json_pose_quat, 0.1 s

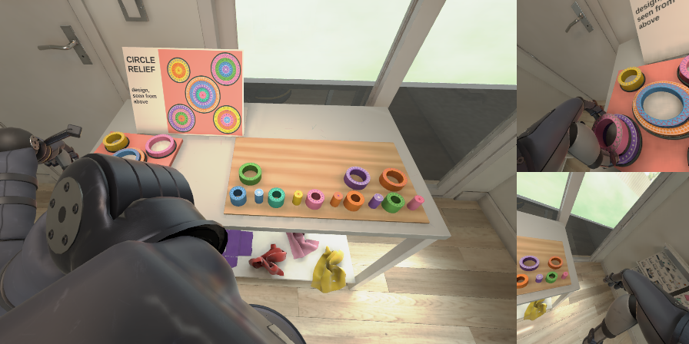R 499 -101 348, 0 0 -100, 100 0 0, 96, tips 15 -12 123, 21 106 124, 4 106 125, -13 107 122, -28 104 102. L -35 740 82, 0 0 -100, -12 -99 0, 67, tips 15 -5 125, 24 -88 126, 6 -87 125, -11 -43 56, -22 -42 51. Base. Head 49 52. Camera 100 57 610, 40 47 -79, 75 -66 0
{"right": {"position": [0.499, -0.101, 0.348], "rotation": [0.000, 0.707, 0.707, 0.000], "gripper": 0.096, "thumb": [0.015, -0.012, 0.123], "index": [0.021, 0.106, 0.124], "middle": [0.004, 0.106, 0.125], "ring": [-0.013, 0.107, 0.122], "little": [-0.028, 0.104, 0.102]}, "left": {"position": [-0.035, 0.740, 0.082], "rotation": [0.001, 0.998, -0.061, 0.002], "gripper": 0.067, "thumb": [0.015, -0.005, 0.125], "index": [0.024, -0.088, 0.126], "middle": [0.006, -0.087, 0.125], "ring": [-0.011, -0.043, 0.056], "little": [-0.022, -0.042, 0.051]}, "base": [0.000, 0.000, 0.000], "head": [0.856, 0.906]}

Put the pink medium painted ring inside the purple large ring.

{"left": {"position": [-0.034, 0.740, 0.080], "rotation": [0.001, 0.998, -0.056, 0.001], "gripper": 0.052, "thumb": [0.016, -0.025, 0.124], "index": [0.023, -0.078, 0.126], "middle": [0.006, -0.078, 0.124], "little": [-0.021, -0.041, 0.052]}}
